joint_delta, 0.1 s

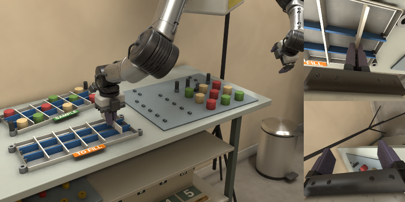R joints -62 34 -77 108 -75 -114 57, -250 -231 159, 37 -62 -69, -49 50 -71, 94. L joints -24 61 -21 117 41 -67 6, 234 399 51, 0 0 -100, -52 -86 0, 3. Torso joints 561. Base. Camera -386 1356 644, 39 -82 -42, -90 -43 0

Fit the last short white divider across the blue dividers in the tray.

L501497498497498501499497 B500500500
